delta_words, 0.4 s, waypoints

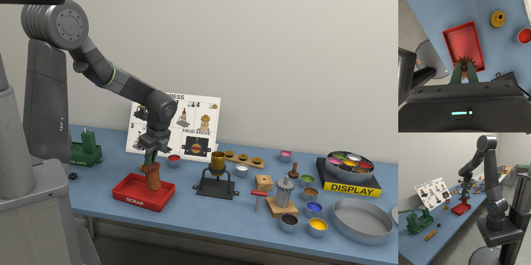R -153 544 890, -23 96 15, 55 0 84, 14. Base. Camera 1533, 1 43 90, 100 -3 0

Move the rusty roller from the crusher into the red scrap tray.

R left 5 down 41 away 2 tipnear 3 tipright 5 close 14 B500500500
